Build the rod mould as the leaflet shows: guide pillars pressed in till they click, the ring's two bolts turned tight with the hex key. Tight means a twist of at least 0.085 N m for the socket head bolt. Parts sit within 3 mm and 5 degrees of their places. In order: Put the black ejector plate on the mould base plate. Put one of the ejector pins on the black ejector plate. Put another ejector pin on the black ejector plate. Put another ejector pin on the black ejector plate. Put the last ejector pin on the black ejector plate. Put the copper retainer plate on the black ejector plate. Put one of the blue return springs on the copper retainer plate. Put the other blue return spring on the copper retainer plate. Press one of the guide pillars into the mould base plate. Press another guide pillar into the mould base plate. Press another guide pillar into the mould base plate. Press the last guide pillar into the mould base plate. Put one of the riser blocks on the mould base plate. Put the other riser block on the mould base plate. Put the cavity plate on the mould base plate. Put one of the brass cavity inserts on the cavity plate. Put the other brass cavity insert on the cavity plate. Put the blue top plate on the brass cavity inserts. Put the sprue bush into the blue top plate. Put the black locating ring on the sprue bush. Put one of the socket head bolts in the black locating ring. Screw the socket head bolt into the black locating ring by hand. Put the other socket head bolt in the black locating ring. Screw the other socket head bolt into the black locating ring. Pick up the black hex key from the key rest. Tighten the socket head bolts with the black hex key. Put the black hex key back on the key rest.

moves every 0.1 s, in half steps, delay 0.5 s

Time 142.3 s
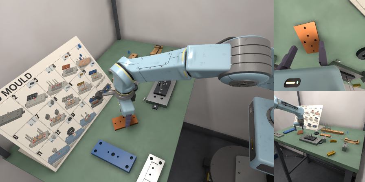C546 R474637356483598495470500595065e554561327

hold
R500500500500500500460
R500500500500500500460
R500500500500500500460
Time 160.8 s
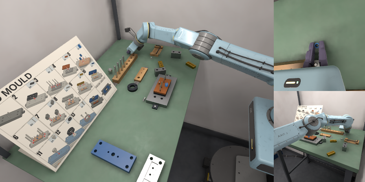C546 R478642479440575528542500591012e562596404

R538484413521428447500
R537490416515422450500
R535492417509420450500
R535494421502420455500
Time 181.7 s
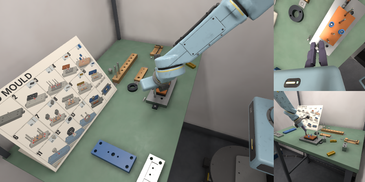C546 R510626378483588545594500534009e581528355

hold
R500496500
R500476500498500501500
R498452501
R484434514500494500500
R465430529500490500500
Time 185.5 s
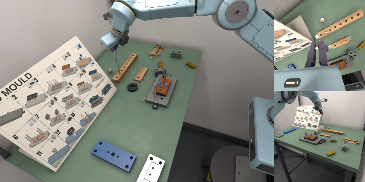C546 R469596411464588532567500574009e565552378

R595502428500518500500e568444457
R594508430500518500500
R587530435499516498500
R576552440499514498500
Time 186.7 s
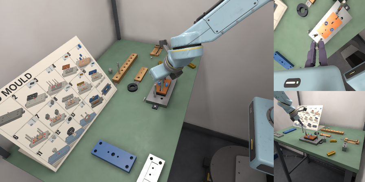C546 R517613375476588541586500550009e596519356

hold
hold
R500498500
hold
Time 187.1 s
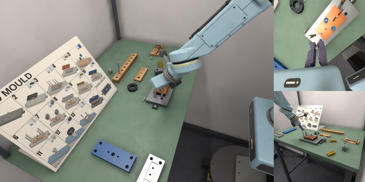C546 R517620375476588541587500550009e591522356

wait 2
R500502500
R500504500
R500508500
R500510500
R500510500
R500510500
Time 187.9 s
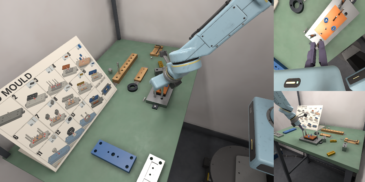C546 R517621375476588541587500550009e590522356

R500510500
R500512500
R500512500
R500510500
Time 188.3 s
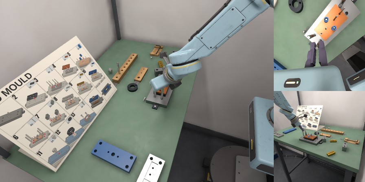C546 R517622375476588541587500550009e590522356

R500510500
R500512500
R500514500
hold
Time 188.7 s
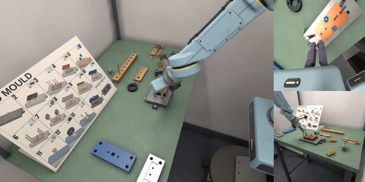C546 R517625375476588541587500550009e588523356

R500510500
R500504500
R500500500
R500496500
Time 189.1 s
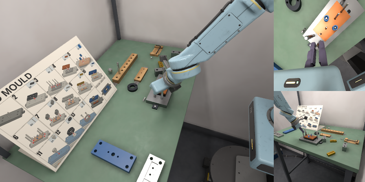C546 R517626375476588541587500550009e587524356

R500494500
R500494500498500501500
hold
hold
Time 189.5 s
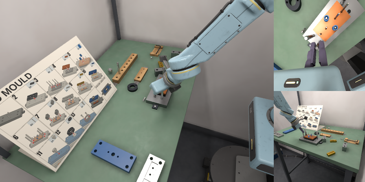C546 R517626375476588541587500550009e587524356

R500500500500500500500
hold
hold
hold
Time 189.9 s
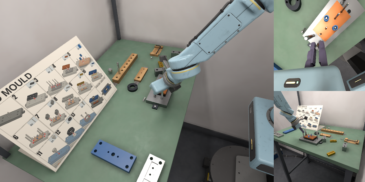C546 R517626375476588541587500550009e588524356

R500500500500500500510
R500500500500500500506
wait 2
R500496500
R502474499
R499448503
R485432515
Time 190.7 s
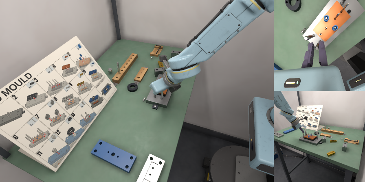C546 R517626375476588541587500550015e587524356

R466434532497498499500
R444456551495498498500
R427480567494498496500
R419496575496496495500
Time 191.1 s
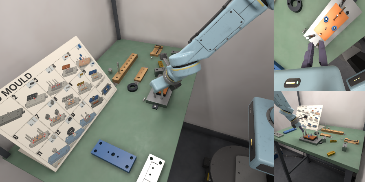C546 R518622375476588541587500550015e589523356

R420500577495494498500
R419502575495494498500
R418502573494496496500
R424504566494496496500
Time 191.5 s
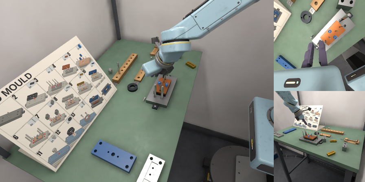C546 R508610384476589538586501551015e591522360

R432504563497496497500
R442510556497496499500
R450518546497496499500
R454524544
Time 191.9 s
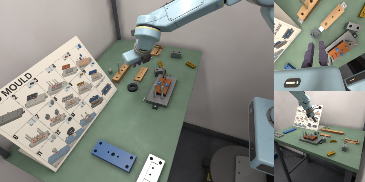C546 R490610401478592534584500554015e579534372

R460530537499498498500
R474544525
R487554515
R493546510
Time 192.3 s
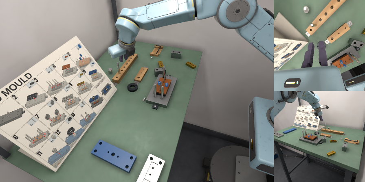C546 R476611414479593530582500557015e567551379

R494534507
R495516502
R495502498
hold
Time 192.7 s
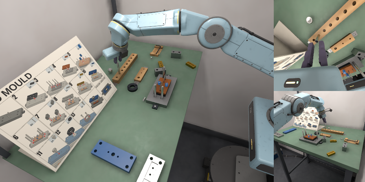C546 R469620420480594528582500558015e557569381

hold
R501500502500500500485
hold
R500500500
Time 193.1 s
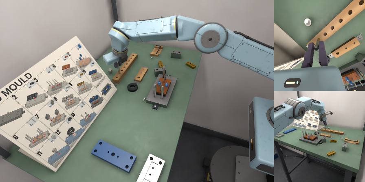C546 R468626421480594529582500558015e556574382

hold
hold
hold
R500484500
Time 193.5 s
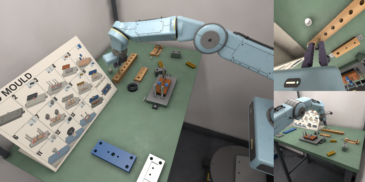C546 R468626421480594529582500558012e555574382

R502464499
R505438498
R511420495
R525406491
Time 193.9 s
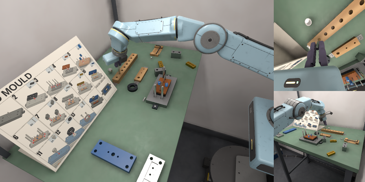C546 R468626421480594529582500558009e555574382

R540402487500502500500
R559410485500510500500
R572430484498516501500
R575460482498514501500
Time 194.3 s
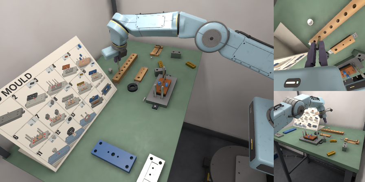C546 R468616421480594529582500558009e556572381

R578484479499512498500
R582498477499512498500e573428492
R594500474500514500500
R605500471500516500500
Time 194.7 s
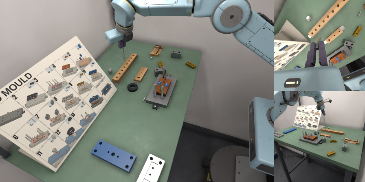C546 R479596418481594530584500554009e564555379

R610504467499518498500
R609514470499518498500
R600534474499516498500
R586558477499514498500
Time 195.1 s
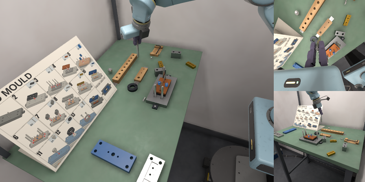C546 R497593414484594531589500545009e581536377

R554586485500510500500
R525596493500508500500
R507586497
R502566499
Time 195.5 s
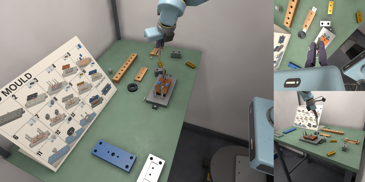C546 R521595407488594533594501533009e599521370

R502538499
R500516500
hold
hold
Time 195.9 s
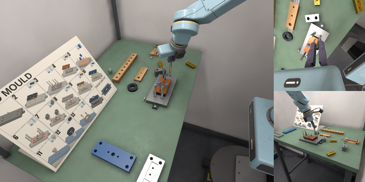C546 R531613404491594534597500526009e601519369

hold
hold
hold
hold
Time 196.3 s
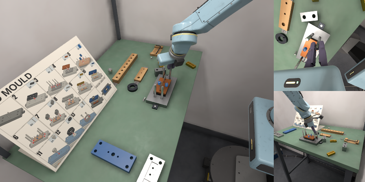C546 R531621404491594534597500526009e597522370

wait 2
R500504500
R500508500498500501500
R500510500
R500510500
R499510498
R500510500
R500512500
R500512500
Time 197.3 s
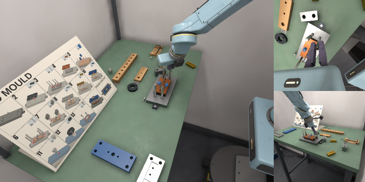C546 R531622404491594533597501526009e596522371

R498512501
R500510500
R500510500
R500514500
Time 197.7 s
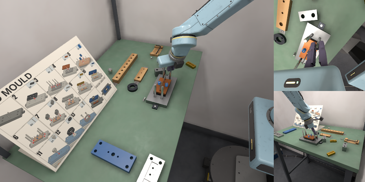C546 R531624404491594533597501526009e595523371

R500516500
R500514500
R500508500
R500504500
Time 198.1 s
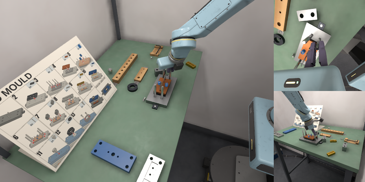C546 R531626404490594533597501526009e594524371

R500498500
R500496500
hold
hold
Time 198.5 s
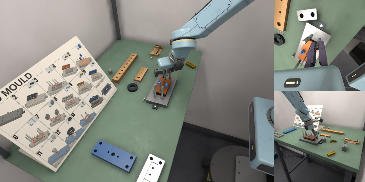C546 R531626404490594533597501526009e594524371

R500500500
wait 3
R500500500500500500510
R500500500500500500506
hold
hold
R500492500
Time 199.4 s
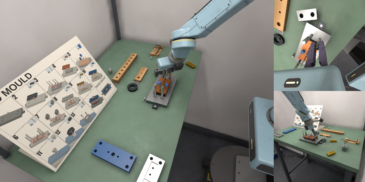C546 R531626404491594533597501526009e594524371

R500472500
R500448504498500501500
R498434521495502498500
R494440540488504497540
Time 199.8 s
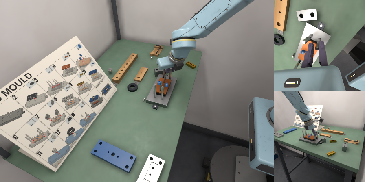C546 R531626404491594533597500526015e594524371

R488476567475510493540
R488518577468512492540
R490560561466512493540
R493580534469512494500
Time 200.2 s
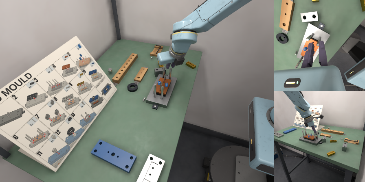C546 R531618405491594532597501526015e597522371

R497576512479508496500
R499556503488504499500
R500532500
R498514501
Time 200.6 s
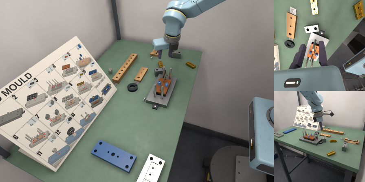C546 R529616419497599514598500518045e598526382

hold
hold
hold
hold
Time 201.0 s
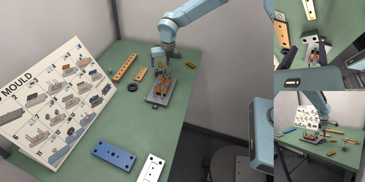C546 R528630422500600500599500513065e592536394

hold
R499518498
R499536498
R500538500
R500526500
R499514498
R496504500
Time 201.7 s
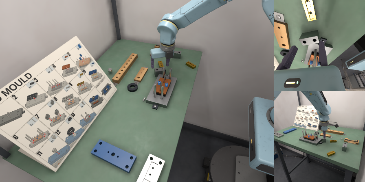C546 R528631422500600500599500513065e592537395

hold
hold
R500500500500502500460
R500500500500502500460
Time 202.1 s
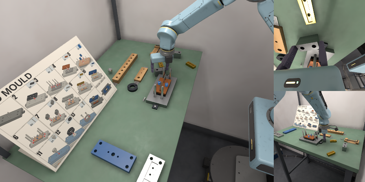C546 R528638421500600500599500513065e589540396

R500500500500500500460
R500500500500500500490
R500500500500500500490
R500500500500500500490
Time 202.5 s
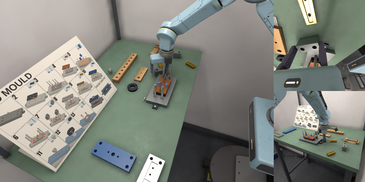C546 R528639421500600500599500513065e589541397

hold
hold
hold
hold
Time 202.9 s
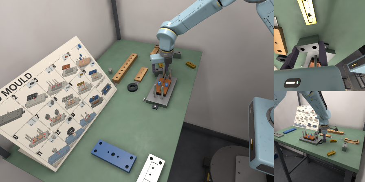C546 R528639421500600500599500513056e589541396

R500476500500502500500
R500448500500506500500
R500414496501520502500
R503396492501532502500
R507390477500540500500
R511400460498544501500
R517432434498544501500
R522474416500540500500
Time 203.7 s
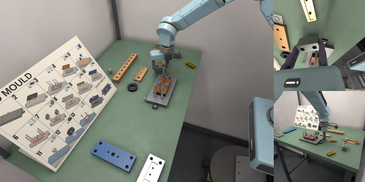C546 R528631421500600500600500508056e590538395

R517510429500528500500
R511530456500518500500
R505528482
R501514493
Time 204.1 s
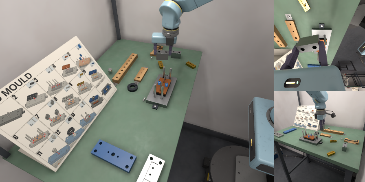C546 R530609414499600500597501477056e597528385

hold
hold
hold
hold
